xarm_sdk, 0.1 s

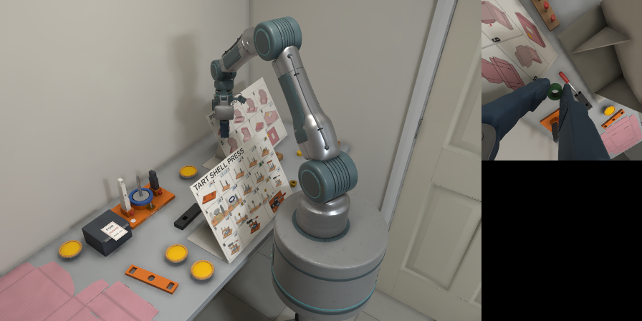R 453 -330 230, -6 19 -98, -33 92 20, 22. Base. Camera -8 939 1119, 24 -76 -60, -96 -30 0
arm.set_servo_cartesian([453.2, -330.2, 230.0, 168.4, 0.6, -160.5])
arm.set_gripper_position(208)
base.move(0.0, 0.0, 0.0)

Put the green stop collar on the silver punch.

arm.set_servo_cartesian([492.9, -286.6, 233.1, 170.2, 1.6, -151.9])
arm.set_gripper_position(9)
